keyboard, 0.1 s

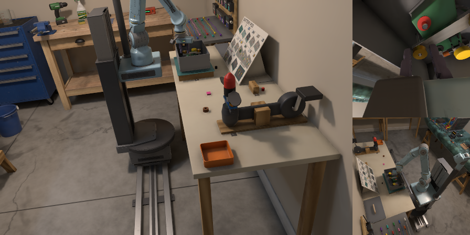R -27 588 1733, -1 100 -1, 94 0 -35, 33. Base. Camera 1539, -6 52 85, 99 11 0

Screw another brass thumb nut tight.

> s2 q10
